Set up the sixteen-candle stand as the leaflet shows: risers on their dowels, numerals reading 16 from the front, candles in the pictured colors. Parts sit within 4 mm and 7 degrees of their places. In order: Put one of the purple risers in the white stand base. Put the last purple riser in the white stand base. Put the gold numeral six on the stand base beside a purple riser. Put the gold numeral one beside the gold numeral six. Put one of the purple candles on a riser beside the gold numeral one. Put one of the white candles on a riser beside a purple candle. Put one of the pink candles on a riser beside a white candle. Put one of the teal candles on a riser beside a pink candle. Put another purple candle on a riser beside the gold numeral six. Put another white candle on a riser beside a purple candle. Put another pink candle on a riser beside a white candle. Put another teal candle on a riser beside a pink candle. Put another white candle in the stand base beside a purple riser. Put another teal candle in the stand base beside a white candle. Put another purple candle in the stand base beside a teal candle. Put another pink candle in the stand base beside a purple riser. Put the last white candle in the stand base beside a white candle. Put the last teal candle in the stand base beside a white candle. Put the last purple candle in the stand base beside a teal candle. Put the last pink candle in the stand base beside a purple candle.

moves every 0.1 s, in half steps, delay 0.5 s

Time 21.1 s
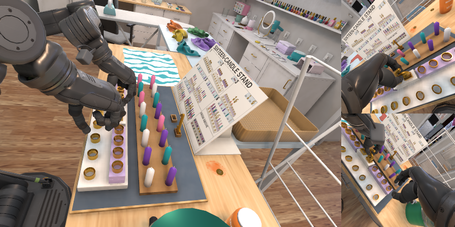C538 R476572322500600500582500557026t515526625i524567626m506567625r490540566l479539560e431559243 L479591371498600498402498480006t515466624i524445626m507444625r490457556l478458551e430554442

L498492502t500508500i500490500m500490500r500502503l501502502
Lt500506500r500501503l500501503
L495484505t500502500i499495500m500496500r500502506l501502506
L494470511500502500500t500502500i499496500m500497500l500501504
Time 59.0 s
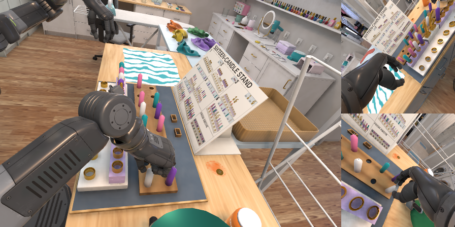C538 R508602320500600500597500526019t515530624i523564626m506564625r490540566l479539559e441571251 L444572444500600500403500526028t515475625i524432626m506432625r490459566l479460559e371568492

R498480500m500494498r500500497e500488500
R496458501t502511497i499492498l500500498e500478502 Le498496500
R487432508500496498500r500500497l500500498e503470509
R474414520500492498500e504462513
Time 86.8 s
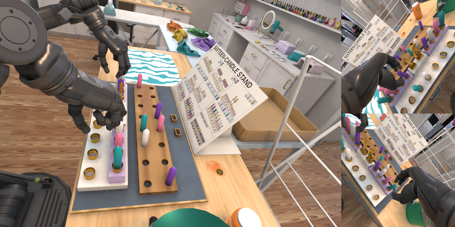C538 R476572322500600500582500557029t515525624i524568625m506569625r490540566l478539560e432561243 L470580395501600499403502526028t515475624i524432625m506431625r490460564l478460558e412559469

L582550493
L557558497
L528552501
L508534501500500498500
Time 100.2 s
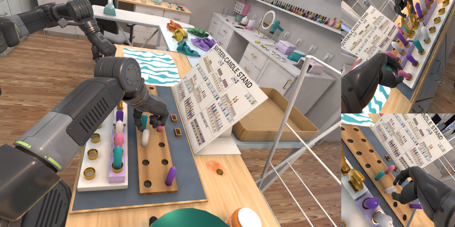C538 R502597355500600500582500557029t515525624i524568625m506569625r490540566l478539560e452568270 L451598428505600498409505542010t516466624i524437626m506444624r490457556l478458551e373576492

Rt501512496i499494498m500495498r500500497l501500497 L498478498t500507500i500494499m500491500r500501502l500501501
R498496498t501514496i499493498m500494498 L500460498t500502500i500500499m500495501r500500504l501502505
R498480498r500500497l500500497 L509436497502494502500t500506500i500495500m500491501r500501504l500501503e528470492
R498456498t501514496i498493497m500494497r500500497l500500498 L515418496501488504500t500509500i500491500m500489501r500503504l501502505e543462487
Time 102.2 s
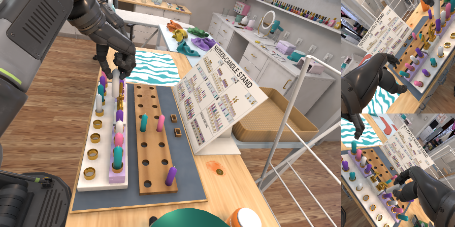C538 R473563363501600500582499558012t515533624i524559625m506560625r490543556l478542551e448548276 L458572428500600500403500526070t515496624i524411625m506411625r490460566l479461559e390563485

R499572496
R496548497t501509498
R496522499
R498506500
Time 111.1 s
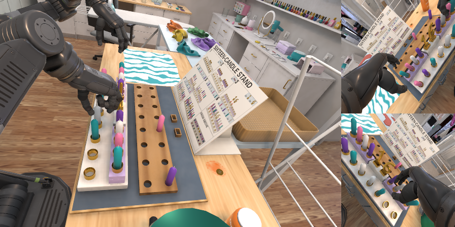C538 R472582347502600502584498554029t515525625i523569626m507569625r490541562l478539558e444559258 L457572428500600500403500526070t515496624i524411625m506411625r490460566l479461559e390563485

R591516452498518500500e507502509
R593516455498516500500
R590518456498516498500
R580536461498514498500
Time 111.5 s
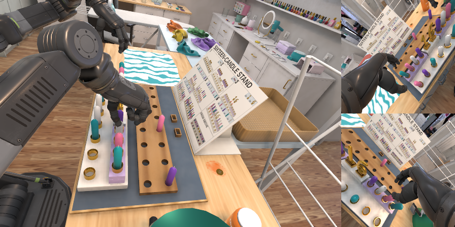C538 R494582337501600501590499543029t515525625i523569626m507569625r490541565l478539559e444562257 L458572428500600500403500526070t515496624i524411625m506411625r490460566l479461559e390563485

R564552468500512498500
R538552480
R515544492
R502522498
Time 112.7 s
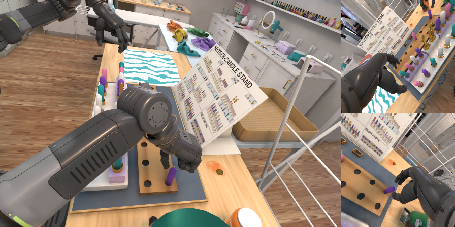C538 R523597323501600500596499527029t515525625i523569626m507569625r490541565l479539559e447568260 L457572428500600500403500526070t515496624i524411625m506411625r490460566l479461559e389563485

R498524500t501504499i500496499m500498500r500500501l500499500
R498508500t500508498i499493499m500494499r500500499l500500499
Rt501513497i498491498m500493498r500500497l500500497
R498496500t501516495l501500497
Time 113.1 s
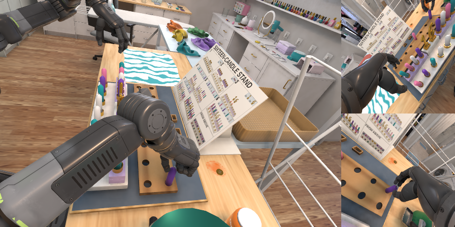C538 R523602323499600500597501526014t515532625i524561626m507561625r490541565l479539559e447570260 L458572428500600500403500526070t515496624i524411625m506411625r490460566l479461559e390563485

R498478498r500500497l501501497
R498452500m500494498r500500497l501501498
R491418503500498498500i499491497l500501498
R479396505500494498500t502514496m500493497r500500497l500500498
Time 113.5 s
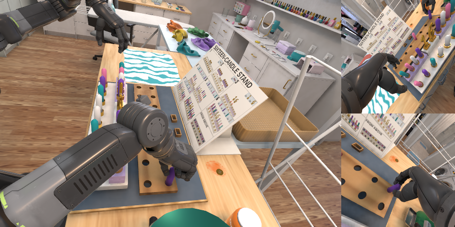C538 R523606323500600500597500526013t515532624i524560625m506561625r490541565l479539559e447572259 L457572427500600500403500526070t515496624i524411625m506411625r490460566l479461559e390563485

R460392508498490500500
R443400513500486500500r500501497l500501498
R422418519500480500500
R407432521500474500500
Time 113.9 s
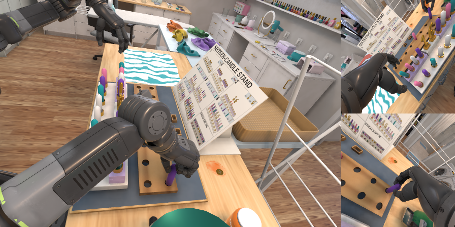C538 R523597323500600500597500526012t514533624i524560626m507561625r490541560l479540555e447568260 L458572427500600500403500526070t515496624i524411625m506411625r490460566l479461559e390563485

R399446522500472502500m499493497r499501499l500501499
R393452523500472502500
R392456525500472502500e481480483
R390460526500470502500e482482485
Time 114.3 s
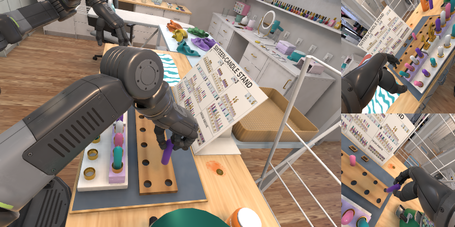C538 R514579325500600500594500534012t514533624i524560625m507561625r490541558l479541553e446562260 L457572428500600500403500526070t515496624i524411625m506411625r490460566l479461559e389563485

R390478524500470502500e483490483
R397504523500472502500
R420548519500478502500
R447586511500486502500
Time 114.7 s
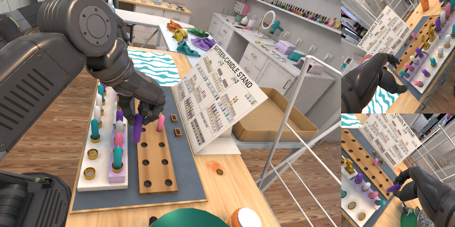C538 R493568330501600500586500551012t514533624i524560625m506560625r490542557l478542551e442558256 L457572427500600500403500526070t515496624i524411625m506411625r490460566l479461559e390563485

R475606504
R490604500502498500500
R496582499e488534478
R496554499
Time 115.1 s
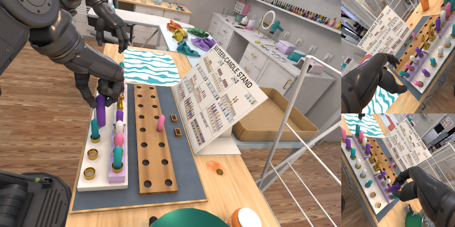C538 R472566335501600499574500568012t514533624i524560625m506560625r490542556l478542551e438556252 L457572428500600500403500526070t515496624i524411625m506411625r490460566l479461559e390563485

R498524500
R498508500t503514496m500492497r500501499
hold
hold
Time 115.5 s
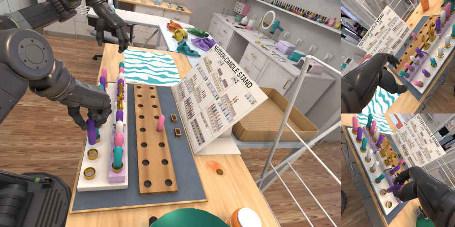C538 R467587336500600499571500571012t514533624i524560625m506560625r490542556l478542551e436565247 L458572427500600500403500526070t515496624i524411625m506411625r490460566l479461559e390563485

R498506498502500502500
R498514498503500505500
R498522498
R496524499t501511496i498494498m500495497
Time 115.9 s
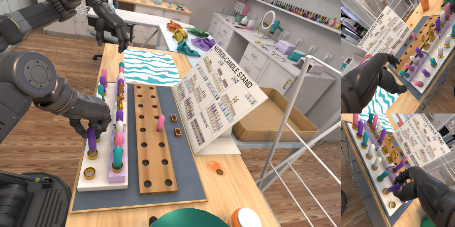C538 R467592336500600499571500571012t515533624i524560625m506560625r490543556l478542551e435568245 L458572428500600500403500526070t515496624i524411625m506411625r490460566l479461559e390563485

R496524499t500504499i499498499m500498499
R498520500t500499500i500501500m500501500
Rt500499500m500501500
Rt500498500i500502500m500502500
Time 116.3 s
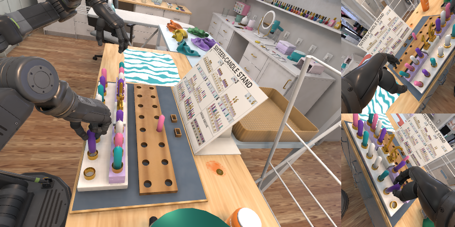C538 R467595335498600501571501571012t515533624i524560625m507560625r490543556l478542551e435569244 L458572428500600500403500526070t515496624i524411625m506411625r490460566l479461559e390563485

R498496500t500498500i500502500m500503500
R498490500t500495500i500506500m500506500r500499501l500499501
R498472500t500495500i500507500m500506500r500499502l500500503
R500452502r500498506l500499504
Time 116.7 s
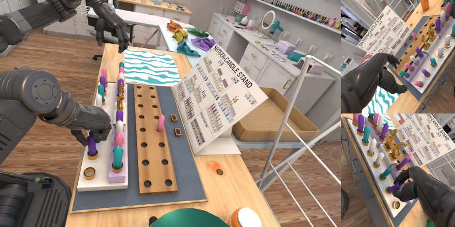C538 R467600336498600501571501571015t515531625i524561626m507561625r490543556l478542551e434571243 L458572427500600500403500526070t515496624i524411625m506411625r490460566l479461559e390563485

R511428510500502500500r500499504
R525414522500506500500r500497504l501498505
R548428542500512500500r500498503l501498503e541454560
R569458560498516500500r500499503l501499503e547462571
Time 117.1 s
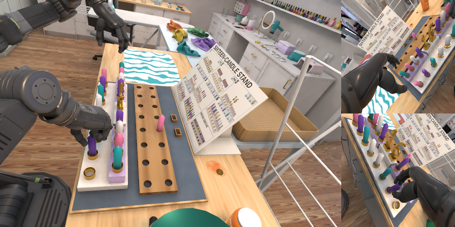C538 R467599336498600501571501571023t515528625i524565626m507565625r490542557l478541552e434571243 L458572427500600500403500526070t515496624i524411625m506411625r490460566l479461559e390563485

R580492568498518500500
R582512568498518498500l500500501
R584522569501518496500r500501501l500500501
R584524569501518496500r500501501
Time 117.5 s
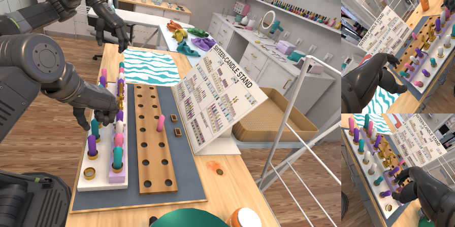C538 R471584339498600501573500569029t515525625i524569626m507568625r490539562l478540557e438566248 L457572427500600500403500526070t515496624i524411625m506411625r490460566l479461559e390563485

R584526567500518498500r500501501
R582528566498518498500
R581534564499518496500r500500501
R569538558501516496500
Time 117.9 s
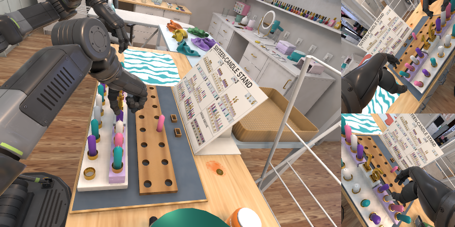C538 R488583353498600500581502559029t515525625i524569626m507568625r490539564l478539559e448560264 L458572428500600500403500526070t515496624i524411625m506411625r490460566l479461559e390563485

R547542536501510496500
R522540516
R506526501500502498500
hold
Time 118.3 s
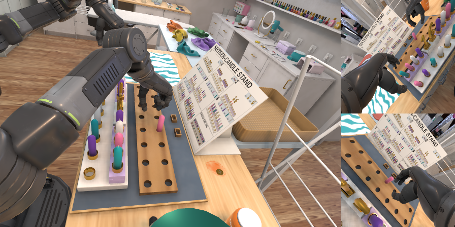C538 R505588367498600499588502548029t515525625i524569626m507568625r490540565l478539560e455560283 L458572428500600500403500526070t515496624i524411625m506411625r490460566l479461559e390563485

hold
hold
R498518498502500498500t500504500i499497500m500498500
R499536496t500509500i499491500m500492500
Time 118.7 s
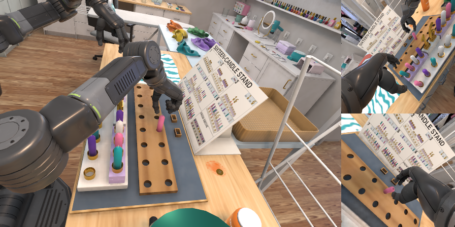C538 R514596375499600499590501543029t515525625i524569626m507568625r490540566l478539560e457563294 L458572428500600500403500526070t515496624i524411625m506411625r490460566l479461559e390563485

R499542496t500507500i500492500m500494501
R498536498t500506498i500497499m500498499r500500499l500500499
R498522498t501510497i499496498m499496498r500500497l501500497
Rt501514496i499494498m499493497
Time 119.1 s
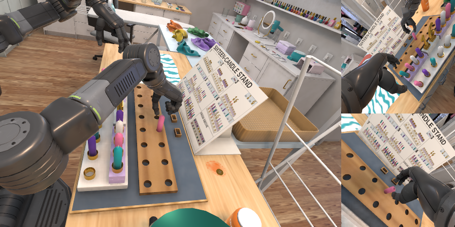C538 R514598375500600500591500542028t515526625i524569626m507568625r490540566l478539560e458565294 L457572428500600500403500526070t515496624i524411625m506411625r490460566l479461559e390563485

Rt501512497r500500497l501501497
R498496498r500500497l501500497
R498478498l500500498
R496452497r500500497l500500498
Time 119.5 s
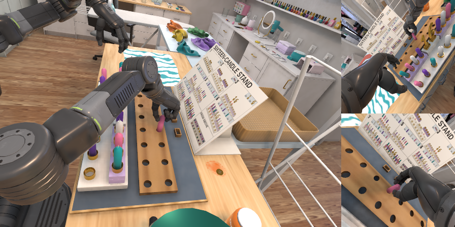C538 R514606375500600500591500542015t515533624i524562625m507563625r490540566l478539559e458568293 L458572428500600500403500526070t515496624i524411625m506411625r490460566l479461559e390563485

R493418493r500501497l500500498
R487398484
R473392467500498500500t500511496r500501498l500501498
R460406451500496500500
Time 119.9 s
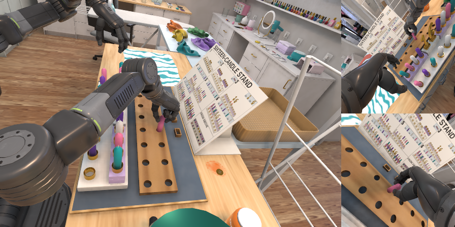C538 R514606375500600500591500542012t515534624i524561625m506562625r490540561l479539555e458568293 L457572428500600500403500526070t515496624i524411625m506411625r490460566l479461559e390563485

R446422434500494500500
R438440423500492500500r500501499l500501499
R431452415500492502500
R427458413500492502500
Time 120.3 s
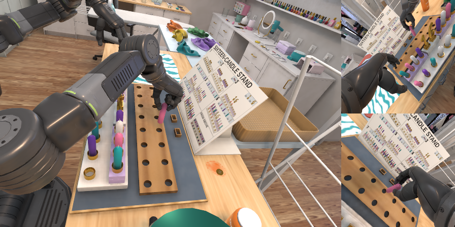C538 R511586372500600500590500543012t515534624i524561625m506562625r490541558l479540553e456559291 L457572428500600500403500526070t515496624i524411625m506411625r490460566l479461559e390563485

R426462411500492502500r499501499
R425464412500490500500
R427466413500490502500
R427468413500492502500e450502425
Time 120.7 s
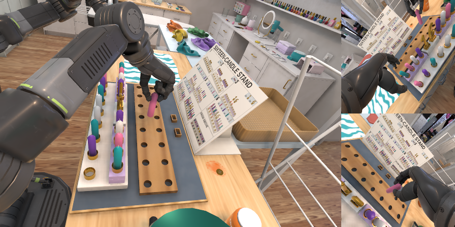C538 R501574359501600500588499547012t515534624i524561625m506562625r490541557l478541552e453555281 L458572428500600500403500526070t515496624i524411625m506411625r490460566l479461559e390563485

R427486413500492502500e442508421
R431514417500492502500e439526419
R448554437500494502500e449546431
R468588460e460554447
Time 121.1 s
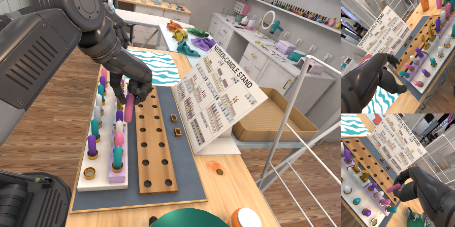C538 R486567341501600501585499552012t515534624i524561625m506562625r490542556l478541551e445554263 L457572428500600500403500526070t515496624i524411625m506411625r490460566l479461559e390563485

R485606481e466550458
R493604495
R496582499
R498554502
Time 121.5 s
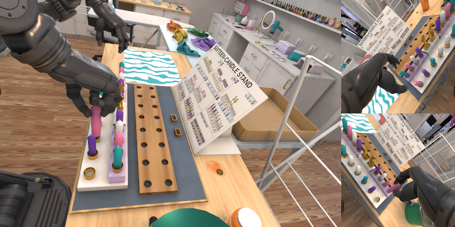C538 R472566324501600501583499556012t515534624i524561625m506562625r490542556l478541551e433557246 L457572427500600500403500526070t515496624i524411625m506411625r490460566l479461559e390563485

R498526500
hold
hold
hold
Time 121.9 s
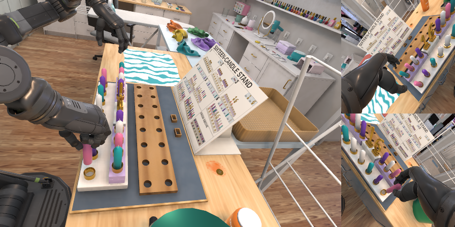C538 R470589320500600500582500557012t515534624i524561625m506562625r490542556l478541551e426569236 L458572427500600500403500526070t515496624i524411625m506411625r490460566l479461559e390563485

hold
hold
R498498502
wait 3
R498506500500498498500t499510497i499494498m500493497r500501500
R496514499503498496500
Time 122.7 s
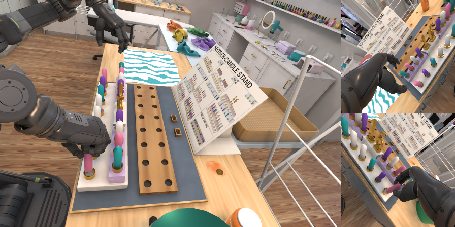C538 R470593320500600501582500557012t515534624i524561625m506562625r490542556l478541551e425570235 L458572427500600500403500526070t515496624i524411625m506411625r490460566l479461559e390563485

R496520499
R496522499t500508498i499496499m500495498
R498524500t500503499i500499499m500498499
R498522500t501500500i500501500m500501500
R498512500t500499500i500502500m500502500
